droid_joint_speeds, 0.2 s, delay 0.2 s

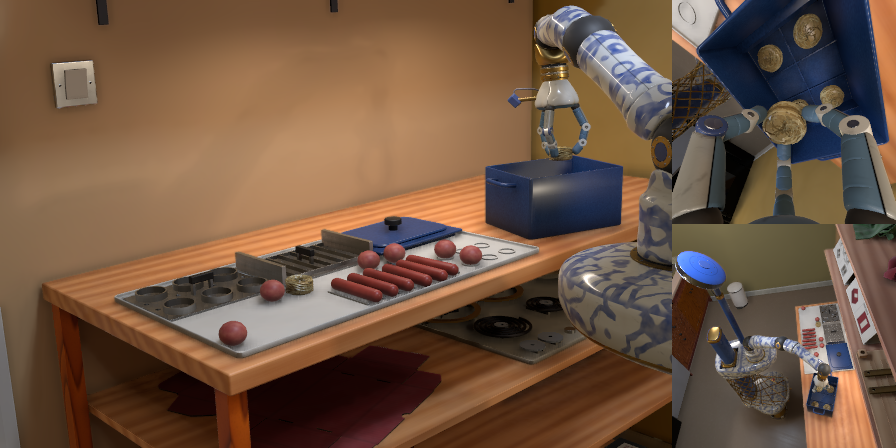R joints 25 60 -35 41 26 93 32, 530 -361 174, -14 4 -99, 19 -98 -6, 47, tips 0 -30 147, 28 16 147, -28 16 147. Torso joints 580. Base. Camera -556 1258 505, 73 -64 -25, -67 -74 -4

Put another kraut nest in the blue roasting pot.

[-0.09, 0.01, 0.03, 0.47, 0.00, -0.43, -0.09, 0.77, 0.000, 0.000, 0.000, 0.000, 0.000, 0.000, 0.000, 0.000, 0.000, 0.000, 0.000, 0.000, 0.00]
